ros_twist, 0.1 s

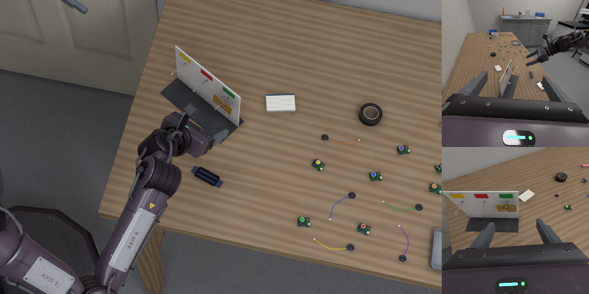R 601 -81 164, 71 36 -60, 47 -88 2, 83. L 476 251 338, 55 -78 -30, -82 -57 -2, 110. Camera 272 -839 1675, 20 41 -89, 91 -41 1

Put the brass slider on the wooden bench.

right_twist: {linear: {x: 0.067, y: 0.129, z: -0.076}, angular: {x: 0.01, y: 0.24, z: -0.26}}
right_gripper: {position: 0.083}
left_twist: {linear: {x: 0.000, y: 0.000, z: 0.000}, angular: {x: 0.00, y: 0.00, z: 0.00}}
left_gripper: {position: 0.110}
